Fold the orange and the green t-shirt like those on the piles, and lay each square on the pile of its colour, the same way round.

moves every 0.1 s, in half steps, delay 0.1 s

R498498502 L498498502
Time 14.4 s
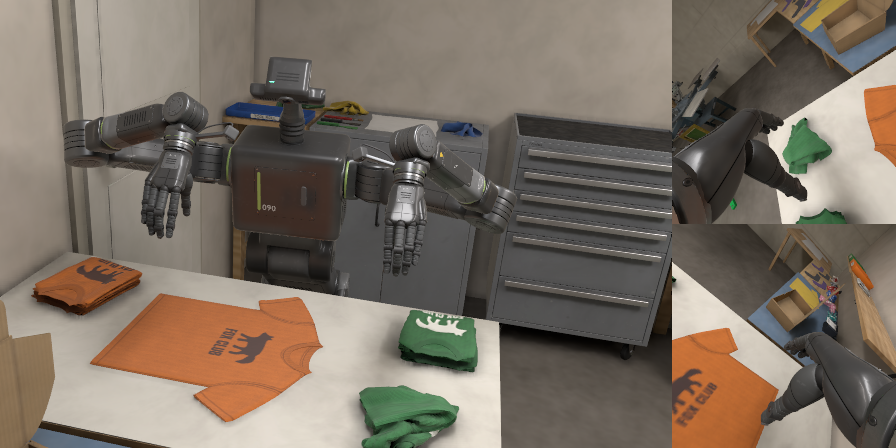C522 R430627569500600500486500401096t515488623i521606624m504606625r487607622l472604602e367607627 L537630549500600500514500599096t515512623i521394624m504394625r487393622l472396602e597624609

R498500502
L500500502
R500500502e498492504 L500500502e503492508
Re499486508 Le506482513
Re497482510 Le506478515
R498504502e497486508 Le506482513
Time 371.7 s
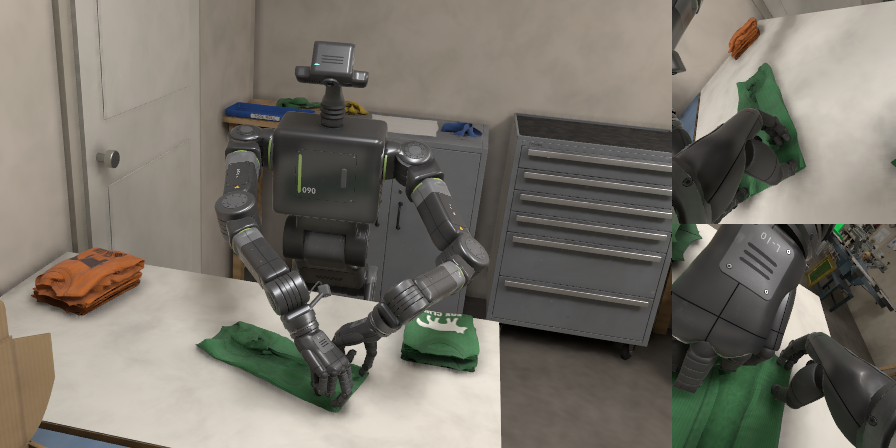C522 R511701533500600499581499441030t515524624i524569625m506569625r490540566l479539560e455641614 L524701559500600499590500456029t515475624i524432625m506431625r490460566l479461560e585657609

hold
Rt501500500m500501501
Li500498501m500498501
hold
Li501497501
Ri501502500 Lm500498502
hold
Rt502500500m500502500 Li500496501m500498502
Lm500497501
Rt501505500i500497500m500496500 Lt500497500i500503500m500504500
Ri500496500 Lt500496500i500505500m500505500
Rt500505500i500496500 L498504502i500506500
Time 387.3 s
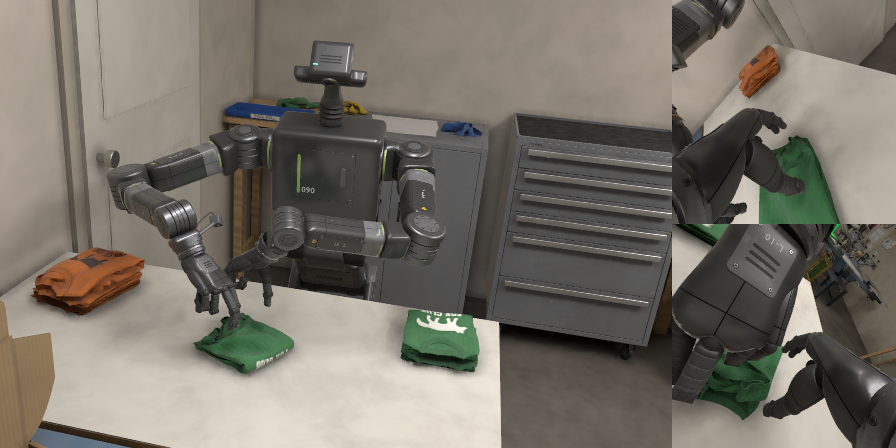C522 R449680570500600500581500441086t515497624i523597625m506597626r490540566l479539560e385637646 L463680594501600500590499456085t515503624i524403626m506403625r490460566l479461560e558641599

R512498497t500511500i500489500m500490500 L511498495t500487501i500510500m500511500
R515498492500498500500t500512500i500488500m500489500 L517498490500498502500t500486500i500511500m500512500
R519498490t500511500i500488500m500488500 L521498487t500489500i500511500m500512500
R521498489500498500500t500511500i500488500m500488500 L525500487t500490500i500511500m500512500
R523498489500498500500t500510500i500488500m500488500 L527500487t500490500i500511500m500512500
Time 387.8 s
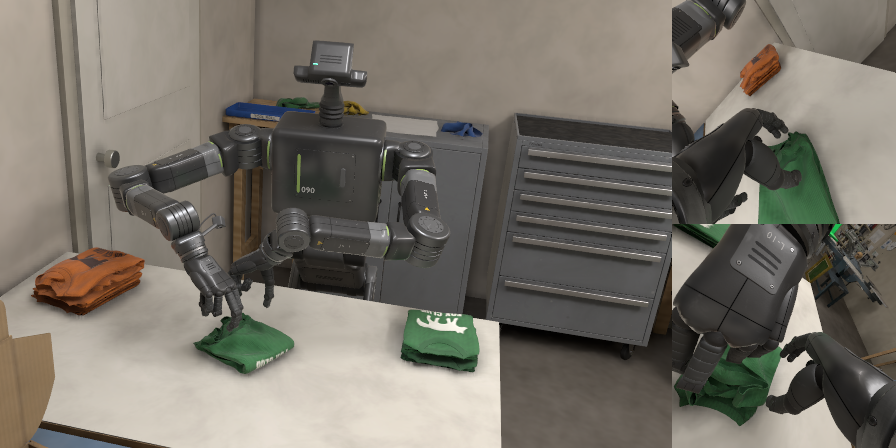C522 R452680568500600500581500442062t515509624i523584625m506586626r490540566l479539560e387638644 L466680592500600500590500457059t515490624i524415626m506415625r490460566l479461560e561642599

R523500487500496500500t500510500i500490500m500489500 L526500485500498500500t500491500i500512500m500511500
R523500487t500508500i500495500m500494500 L526500485t500493500i500506500m500505500
R523502489500498500500t500503500i500497500m500496500 L526500485500498500500t500498500i500504500m500503500
R523502489500498500500t500503500 L526500485t500501500i500502500
R523502487500496500500t500505499i500496500m500496499l500500499 L527502487500498500500t500495499i499504499m500504499r500500499l500499499
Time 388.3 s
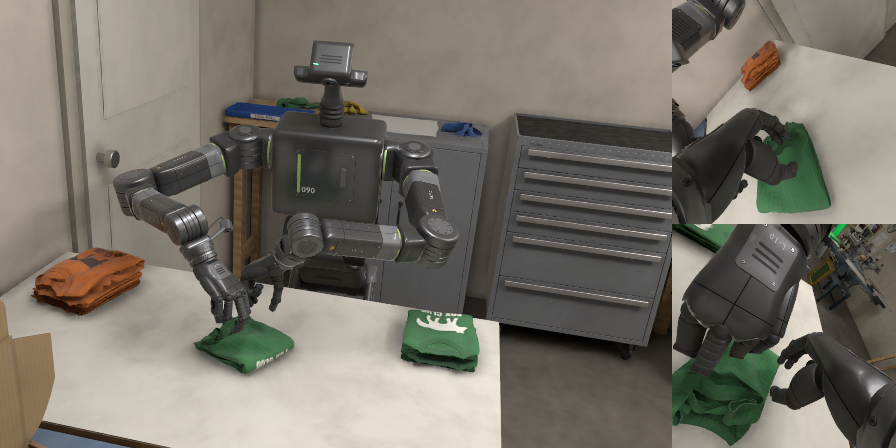C522 R457681564500600500583500444035t515522625i523571625m506572626r490540566l479539560e391639639 L473681588500600500591500458035t515478625i524428626m506428625r490460566l479461560e566642599

R523502487t500502500i500499500m500499500 L529504486t500498500i500501500m500501500r500499500l500499500
R525504489500498500500e518498482 L527506487r500499500e520498500
R523508489i500502500 L525508487r500500501
R521512489 L523512487i500499500
R519516492 L519516490l500501500
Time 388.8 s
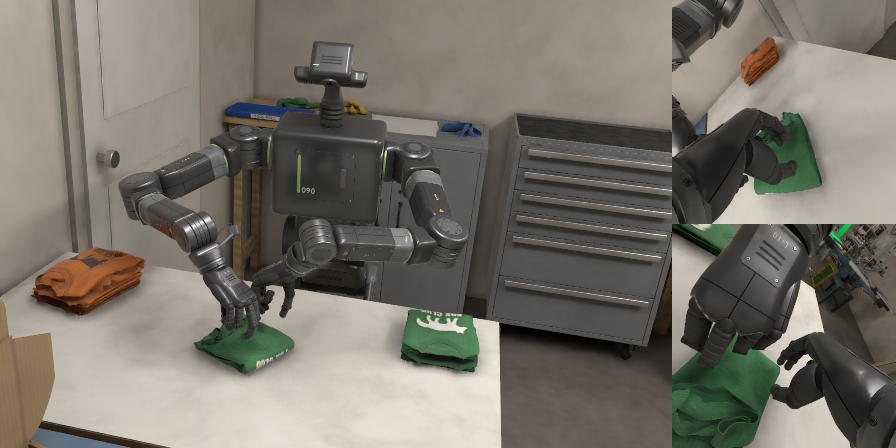C522 R463683561500600501584500445031t515524624i523570625m506570626r490540566l479539559e396639635 L479683584500600500591500459031t515477625i524430626m506430625r490459566l479460560e571642600

R517520494 L517520492
R515522494 L517522494
R511520495 L513520494
R512516497 L512518497
R510512497 L508514499
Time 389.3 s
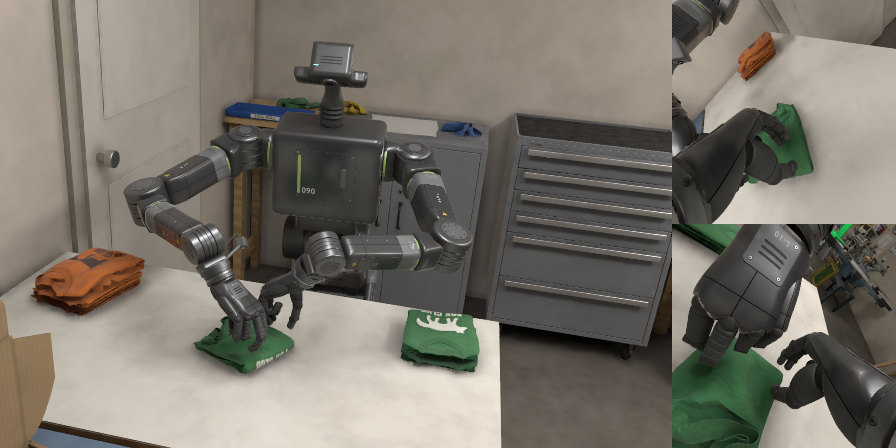C522 R467688559500600501584500445032t515524625i523571625m506570626r490540566l479539559e400642632 L483688581500600500591500459032t515477625i524430626m506430625r490460567l479461560e574645601

R506508499 L506508499
L504502500
R502500502
hold
hold
hold
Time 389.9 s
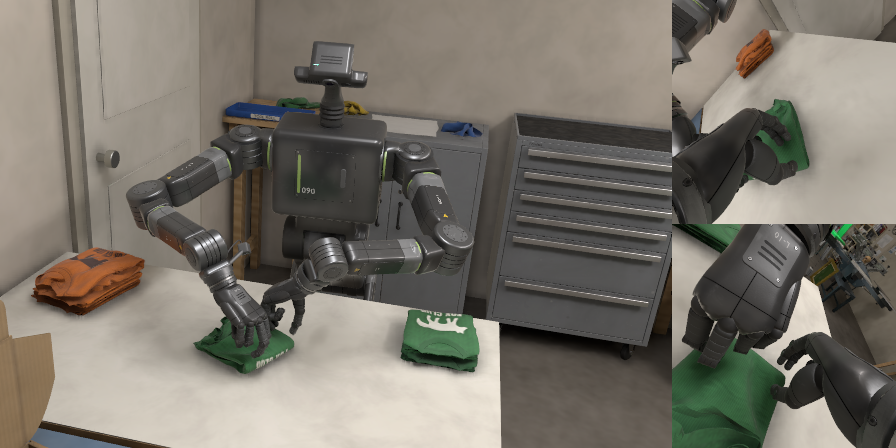C522 R468691558500600500584500445032t515524625i523571625m506570626r490540566l479539559e401643632 L485691580500600500591500459032t515477625i524430626m506430625r490460567l479461560e574646601

hold
hold
L498498502
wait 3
R500504502 L502506500
R502518500 L504518500500498502500
R502528500 L506528499
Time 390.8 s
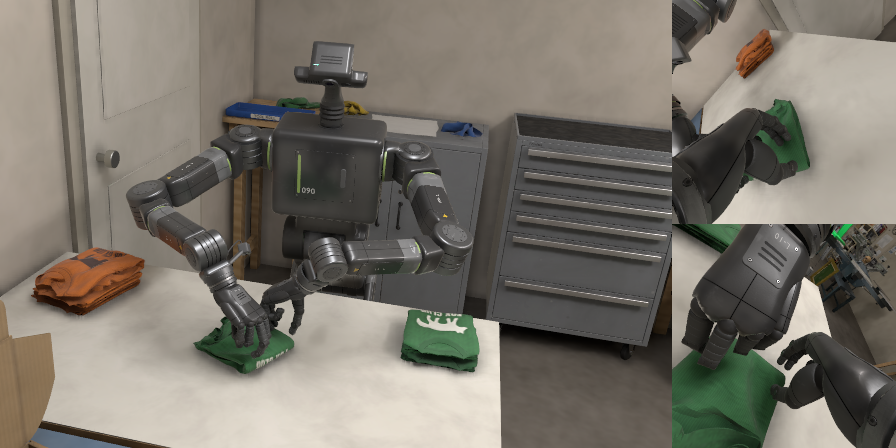C522 R468691558500600500584500445032t515524625i523571625m506570626r490540566l479539559e401643632 L484691580500600500591500459032t515477625i524430626m506430625r490460567l479461560e574647601

R504532500 L506530499
R504530498 L506532499
R504532500 L504532500
R502524500 L504526500
R500516502498500500500 L504516502
